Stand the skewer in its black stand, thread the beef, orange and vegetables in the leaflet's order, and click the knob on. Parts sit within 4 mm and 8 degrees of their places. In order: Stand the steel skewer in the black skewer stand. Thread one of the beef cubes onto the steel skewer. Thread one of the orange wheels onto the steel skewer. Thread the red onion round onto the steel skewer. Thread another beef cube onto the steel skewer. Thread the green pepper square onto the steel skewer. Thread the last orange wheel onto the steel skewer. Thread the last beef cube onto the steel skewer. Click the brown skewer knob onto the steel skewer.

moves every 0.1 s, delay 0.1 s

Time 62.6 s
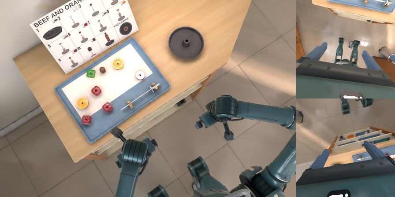C577 R559765292500600500414500449110e632724279 L491749259501600500586499551110e476712187

hold
B504501504
B516503516
B531507531
B545510544
B553513552
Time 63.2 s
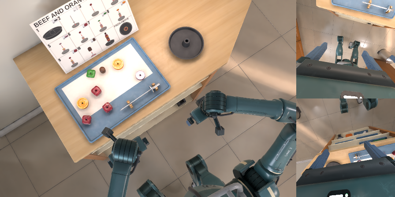C577 R543765299499600500418500442110e617724292 L478749261500600500581500558110e469712188

B557513555
B554513553
B547511547
B535508535
B520505521
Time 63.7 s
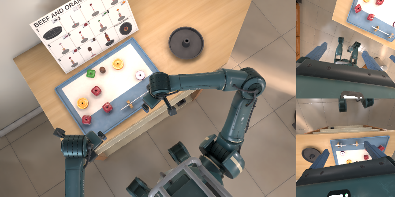C577 R503765311500600500430500429110e578724318 L447750262501600500570499572110e451712189

hold
hold
hold
hold
hold
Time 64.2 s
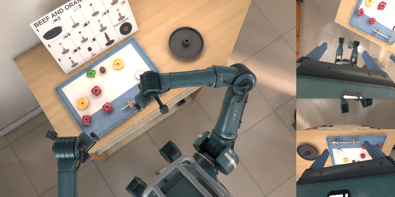C577 R501765311500600500431500428110e575724319 L445749261500600500569499572110e450712188

hold
hold
R497510508502509502460
R495520515504518503460e502510510
R494527519506525504460e502512511
R494529520507530504460e500512511
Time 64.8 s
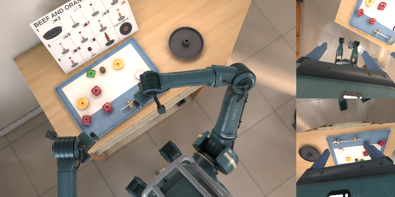C577 R500771315497600504420500441097e576727322 L445749261500600500569499572110e450712188

R495529518508532504460e498507506
R497528516509532503460e495506505
R498528514509532502460e491504504
R498527512509533501465e486500501
R499526512509533500500e481501502
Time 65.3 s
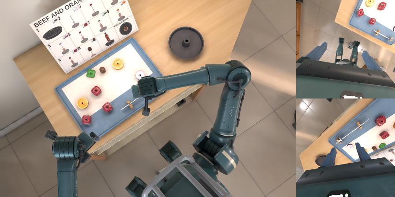C577 R498786324499598521400500495052e572729324 L445749261500600500569499572110e450712188

R500525511510532499500e478504503
R501526510509532498500e474502501
R501525509509533497500e471504501
R501524508508533496500e469509503
R502524507507531495500
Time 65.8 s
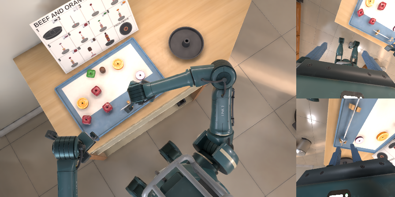C577 R498799330519593532415500552030e558732326 L445749261500600501569499572110e450712188

R502521506506527495500
R501515504505521496500
R500509502503513497500
R501505501501506499500
R501502500500502500500
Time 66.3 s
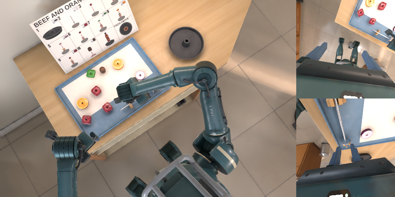C577 R498808332538588528441500580030e548735325 L445749261500600500569499572110e450712188

R500500500
hold
hold
hold
R498512499
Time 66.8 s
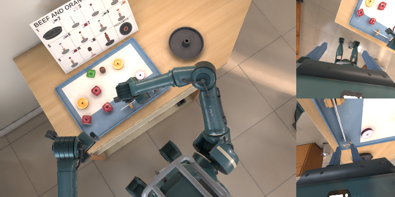C577 R498808332538588528441500581030e548735325 L445749261500600500569499572110e450712188

R496524498500501500500e491514506
R496529498e490521510
R496527498
R498522499
R500515499
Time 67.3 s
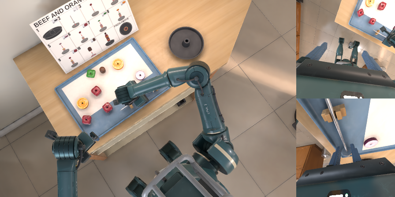C577 R496821331538588527442500581030e544743329 L445749261500600500569499572110e450712188

R500508500
R500503500
hold
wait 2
R500500500500500500470
hold
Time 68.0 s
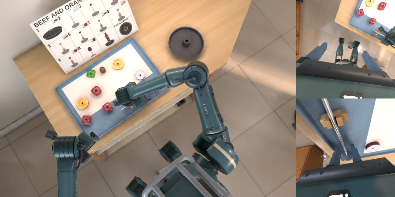C577 R497823331538588527442500581030e543744329 L445749261500600500569499572110e450712188

hold
hold
hold
hold
hold
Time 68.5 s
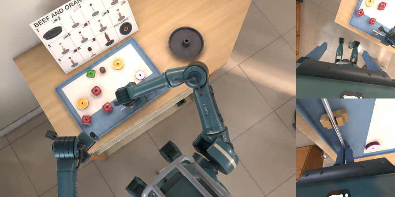C577 R497823331538588527442500581005e543744329 L445749261500600500569499572110e450712188

hold
R501492501500501501500
R502479502499503502500
R507471505496509505500
R514471510493518511500
R520476514492524515500
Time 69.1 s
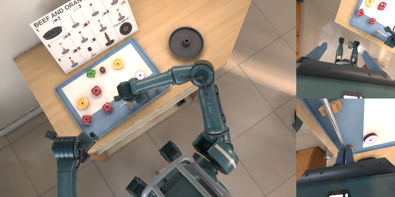C577 R500813333533593518454500589005e553741331 L445749261500600501569499572110e450712188

R521480516493527518500e558511513
R521482516495527518500e559517510
R521483518497527519500e558516504
R520484519499527519500
R519485520501527519500e553522497
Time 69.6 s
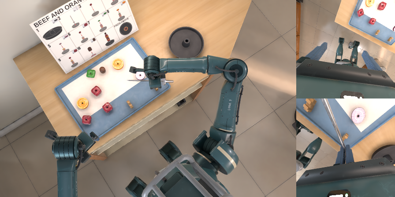C577 R511803343503600500501500600005e584748334 L445749261500600501569499572110e450712188

R519487521502527519500e550530496
R520488522504527519500
R521489523507527518500
R521489524509527518500
R521490524510527517500
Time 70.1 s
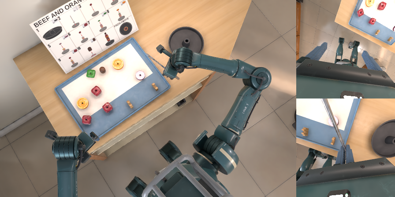C577 R522797355471594516549500587005e608764329 L445749261500600501569499572110e450712188

R522492525511527516500
R523492525513527514500
R525493526515528513500
R526493526516528511500
R527494526517527510500
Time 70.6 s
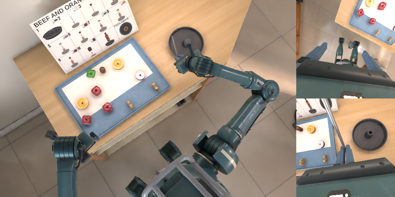C577 R535793368466577554585500552005e620780322 L445749261500600500569499572110e450712188

R528494525518527508500
R529495525519527506500e506514493
R526495522518525504500e501508498
R522495518515520503500
R516497512510514501500
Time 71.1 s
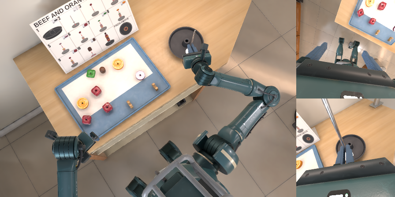C577 R549790380491552585600500510005e623786319 L445749261500600500569499572110e450712188

R509499506506508500500
R504499503503504499500
hold
hold
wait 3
R496500512
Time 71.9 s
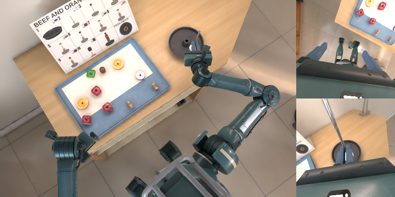C577 R551790382498547588600499502005e623786319 L445749261500600500569499572110e450712188

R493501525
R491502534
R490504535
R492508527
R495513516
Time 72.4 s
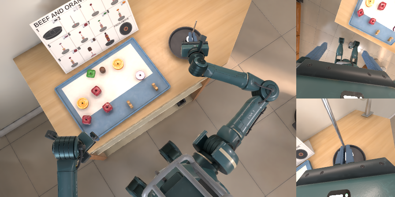C577 R547791396499547588600499502005e618778324 L445749261500600500569499572110e450712188

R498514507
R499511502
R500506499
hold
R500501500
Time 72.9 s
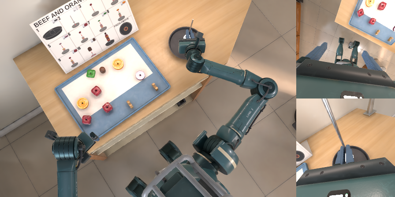C577 R546796399498547588600500502005e618778324 L445749261500600500569499572110e450712188

R500500500500500500500
hold
R500502500
R500505500
R500507500
R500506500
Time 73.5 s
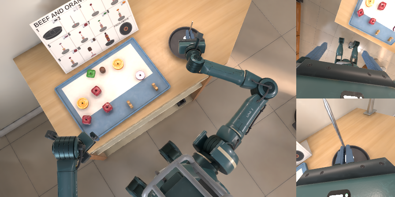C577 R546798399498547588600500502005e618778324 L445749261500600500569499572110e450712188

R500506500
R500506500
R500506500
R500506500
R500507500
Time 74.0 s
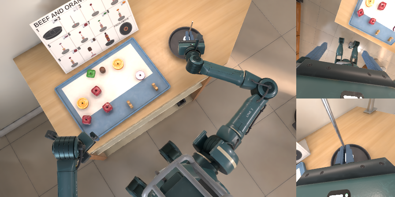C577 R546800399498547588600500502005e618779324 L445749261500600501569499572110e450712188

R500500500
hold
hold
hold
hold
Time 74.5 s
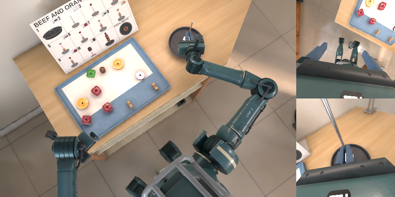C577 R546800399498547588600500502005e618779324 L445749261500600500569499572110e450712188

hold
R501495500499500500540
R501487499497500500540
R501475499494500500540
R500465499491500500533
R500458499489500500500
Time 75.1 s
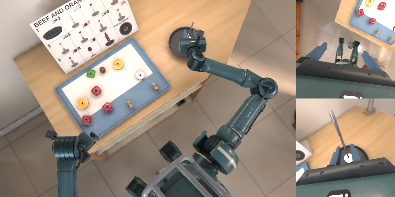C577 R547791398498554584600500502038e617776325 L445749261500600500569499572110e450712188

R500456498489500500500
R500462499490500499500
R500470499492500499500
R500482500495501500500
R500490500
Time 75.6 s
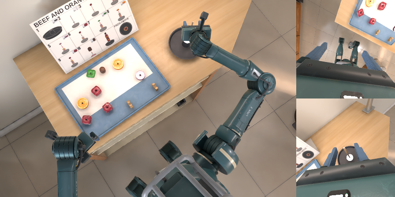C577 R547773397498567574600500502053e611767328 L445749261500600500569499572110e450712188

R500496500499500500500
hold
hold
hold
hold
R501499486
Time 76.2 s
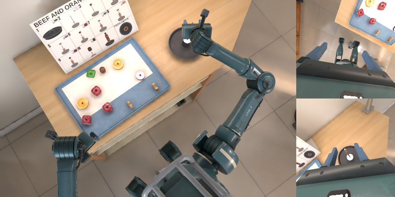C577 R547772397498567574600500502053e610766328 L445749261500600500569499572110e450712188

R500498470
R496499459500499500500
R488502456500498500500
R475508459500495500500
R463514464500492500500
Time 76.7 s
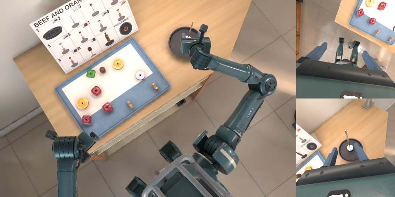C577 R542773378495567574600500506053e612768328 L445749261500600500569499572110e450712188

R456518467500491500500
R454519468499490500500e480481508
R454519468499490500500
R455518468500490500500
R455519468500490500500
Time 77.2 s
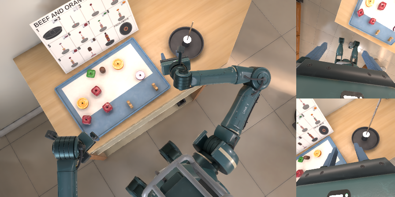C577 R518783361483567573597500523053e601759332 L445749261500600500569499572110e450712188

R454518469499490500500e465481508
R454517469499490500500e461481506
R455517468500490501500e459484505
R455518468500490501500e457489505
R455518468499490500500e454491503
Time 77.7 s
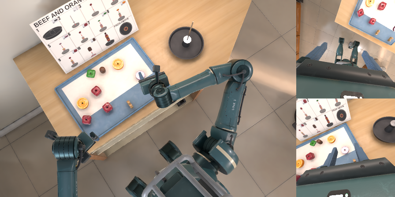C577 R494792345470567568592500540053e579750336 L445749261500600500569499572110e450712188

R455518469499490500500e452493500
R454518469500490500500e451495498
R455518469500490500500e451498495
R455518468500490501500e452502493
R455518468500490501500e454504491
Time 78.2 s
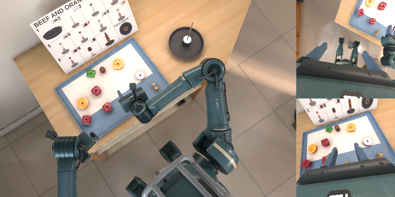C577 R469802328459567562584500555053e553748334 L445749261500600500569499572110e450712188

R456517469500491500500e455506489
R463515474500492500500e463507489
R471511480500494501500e473506491
R483507488500496501500
R491503494
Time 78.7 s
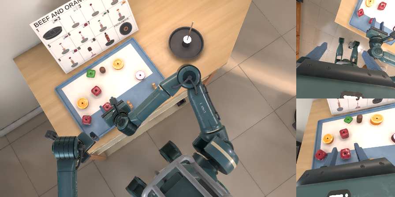C577 R452809316452567557576500565053e536751329 L445749261500600500569499572110e450712188

R497501498500499500500
hold
hold
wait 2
R501509500500503500500
R502519501500505500500
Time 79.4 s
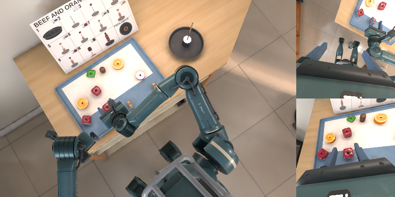C577 R451809315451567556576501565053e534752329 L445749261500600500569499572110e450712188

R501525501500504500500
R500524501
R500519500
R500513499
R500507499
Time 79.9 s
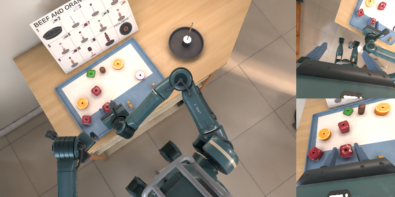C577 R451821316454567559579501561053e531758329 L445749261500600500569499572110e450712188

hold
hold
hold
R501500500500500500477
hold
hold
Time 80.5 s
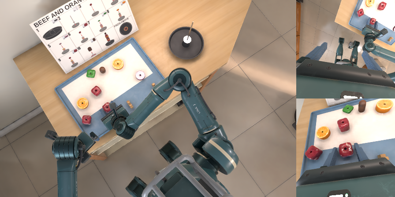C577 R452822315454567558579501562045e530758329 L445749261500600500569499572110e450712188

hold
hold
hold
R500493501500501500495e501492498
R501479502
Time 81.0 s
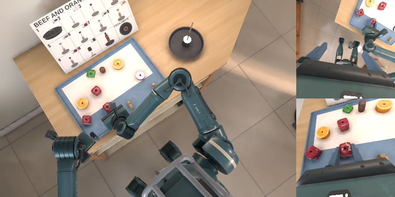C577 R452821316454567559579501561034e531757329 L445749261500600500569499572110e450712188

R505467505500501500500
R514461512500502500500
R523462521500504500500
R531467527500506500500
R535471531500507500500e542487509
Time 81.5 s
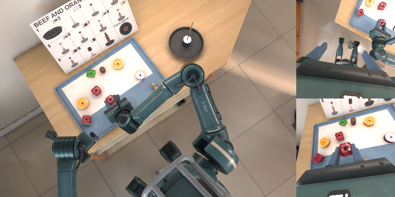C577 R461802323457567561582501557034e544749332 L445749261500600501569499572110e450712188

R536473532500508500500e543489507
R537473532500508499500e543493505
R537473532500508499500e543497504
R537472533501507500500e543500503
R536473533501507500500e541501501
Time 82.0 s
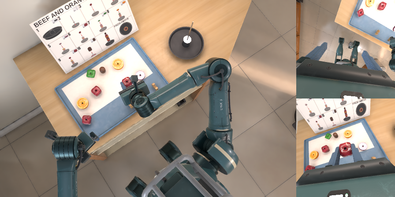C577 R480788340466567566589501545034e568746335 L445749261500600501569499572110e450712188

R537473532500508500500e539502499
R537473532500508500500e536504498
R537473533500507500500e534506497
R537475533500507499500
R538476533500508499500
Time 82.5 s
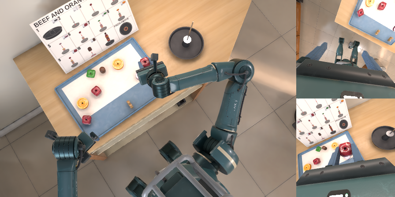C577 R500774357475567570594501533034e587749334 L445749261500600500569499572110e450712188

R538476533501508500500
R539477534501508500500
R539478534501508500500
R539481535500508500500e519506494
R540484535500508500500
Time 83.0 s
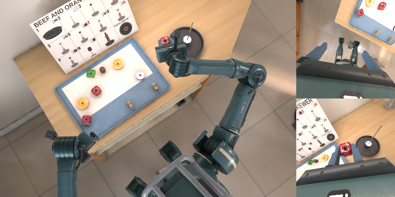C577 R521762375485567573598501520034e599754331 L445749261500600501569499572110e450712188

R541487535501508500500
R542491536501509500500
R540497534501508500500
R536504530500507500500
R527507523500506499500
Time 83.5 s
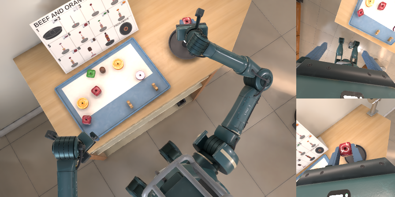C577 R542759393495567574600501506034e606760330 L445749261500600501569499572110e450712188

R517506515
R508503507501502500500
hold
hold
hold
R500506499
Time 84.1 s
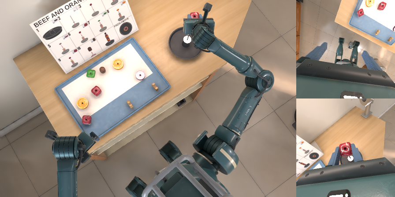C577 R547761397498566575600500502034e607762329 L445749261500600500569499572110e450712188

R500512499
R500516500
R499517500
R500522499499500500500
R500530499
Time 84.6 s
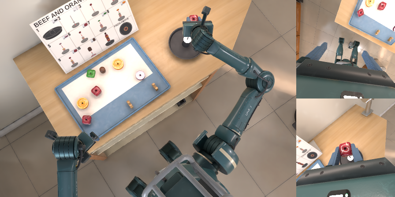C577 R546768397498566575600501502034e610766329 L445749261500600500569499572110e450712188

R500540500
R500547500
R500550500499499500500
R500550500
R500547500
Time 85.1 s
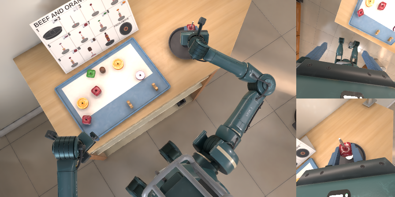C577 R547791397498567574600500502034e614774326 L445749261500600500569499572110e450712188

R500541499
R500530499
R500519499499500500500
R500508500
R500502500
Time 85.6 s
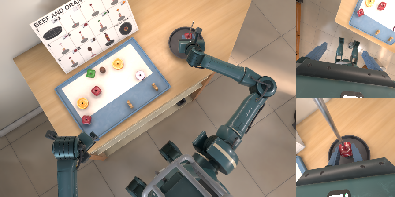C577 R546807397498568574600500502034e616777325 L445749261500600500569499572110e450712188

hold
hold
R500500500500500500535
R500498499
R500493496
R500488490
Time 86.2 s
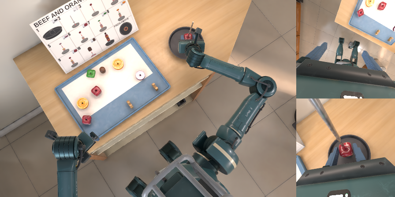C577 R547806396498568574600500502053e616777325 L445749261500600500569499572110e450712188

R499488475
R496492462
R483496460500499500500
R469499464500498500500
R457501469499497500500
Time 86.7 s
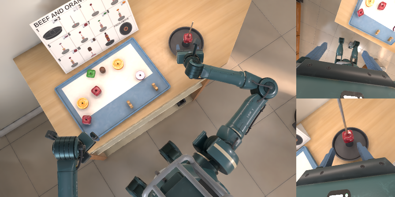C577 R540802379497567574600501504069e615776326 L445749261500600500569499572110e450712188

R451503472499496500500
R449504474500496500500e458473521
R449503475500495500500e454474518
R449502476500496500500
R449504475500496500500
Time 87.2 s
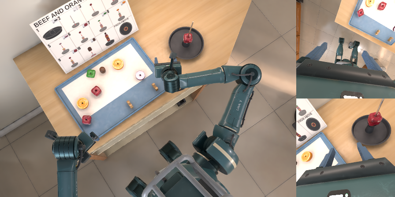C577 R513804366491567573599500511069e592764337 L445749261500600500569499572110e450712188

R449503475500495500500
R450503475500495500500e446486504
R450503475500496500500
R449502475500496500500
R449502475500495501500
